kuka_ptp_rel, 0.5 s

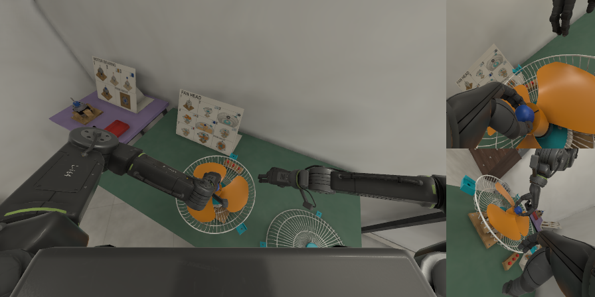R joints 77 72 -123 126 33 -14 4, 368 -192 213, 29 2 -96, 25 96 10, 64, tips 13 1 105, 19 77 106, 6 78 106, -8 34 56, -18 33 50. L joints 72 27 -122 124 13 -76 106, 359 31 185, 0 0 -100, -96 27 0, 24, tips 13 -21 104, 20 -58 105, 5 -58 105, -8 -34 53, -18 -33 48. Torso joints 869. Base. Head 0 54. Camera 126 -1 789, 58 0 -81, 0 -100 0

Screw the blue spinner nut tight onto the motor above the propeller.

R: PTP_REL {A1 -0.21, A2 -0.03, A3 0.11, A4 -0.10, A5 -0.17, A6 0.07, A7 0.09}
L: PTP_REL {A1 8.10, A2 6.25, A3 -7.24, A4 -1.99, A5 -4.27, A6 32.36, A7 -21.92}
L: GRIP(9.0)
L: SET_thumb({thumb_x -1.0, thumb_y -0.6, thumb_z -0.4})
L: SET_middle({middle_x 0.2, middle_y 2.1, middle_z -0.6})
L: SET_ring({ring_x 0.1, ring_y 0.1, ring_z -2.4})
L: SET_little({little_x -0.3, little_y -0.1, little_z -3.0})
